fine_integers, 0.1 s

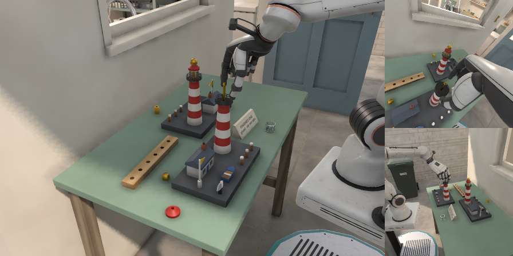R 456 171 260, 15 21 -97, 80 -61 0, 44, tips 21 22 177, 21 112 178, 9 61 100, -14 57 87, -31 56 79. Base. Camera -68 939 666, 57 -64 -51, -76 -65 -2
45587,17073,25966,-26923,-13338,-3512,4351,2094,2160,17650,2140,11194,17762,899,6087,9958,-1400,5713,8732,-3069,5604,7894,0,0,0

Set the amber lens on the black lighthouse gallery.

45443,16904,26885,-26939,-13339,-3461,4378,2086,2119,17649,2140,11191,17763,899,6210,10375,-1400,5731,9051,-2997,5567,8117,-2,-5,0
